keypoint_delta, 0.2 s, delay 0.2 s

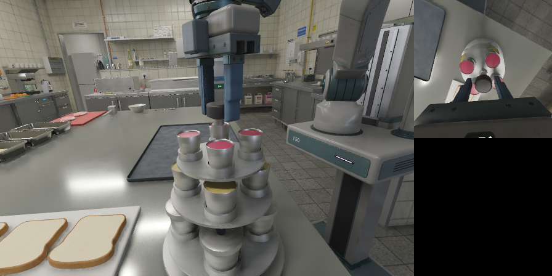R 16 60 296, 0 100 -1, 54 -1 -84, 50. Camera 1170, -2 33 94, 100 5 0

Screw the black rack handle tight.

R499501499479499477525499525
